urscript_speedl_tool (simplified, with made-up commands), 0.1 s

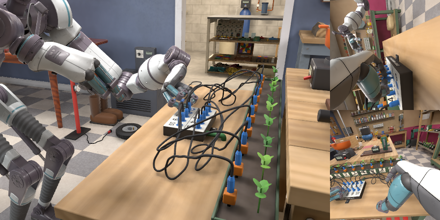R -148 213 662, 39 76 52, 81 -1 -59, 50, tips 21 9 154, 21 106 155, 9 55 93. L 83 343 917, 58 46 -67, 73 7 68, 0, tips 25 -42 133, 31 -68 136, 9 -56 79. Base. Camera 409, 0 37 93, 100 0 0

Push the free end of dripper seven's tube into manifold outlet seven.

right: speedl(in_tool([0.000, 0.000, 0.000, 0.00, 0.00, 0.00]), a=5)
right: rq_move(148)
right: set_thumb([0.000, 0.000, 0.000])
right: set_index([0.000, 0.000, 0.000])
right: set_middle([0.000, 0.000, 0.000])
left: speedl(in_tool([0.012, -0.002, 0.003, 0.00, 0.00, 0.00]), a=5)
left: rq_move(254)
left: set_thumb([0.004, -0.022, -0.015])
left: set_index([0.008, 0.025, -0.019])
left: set_middle([0.000, 0.000, 0.000])
set_base([0.000, 0.000, 0.00])
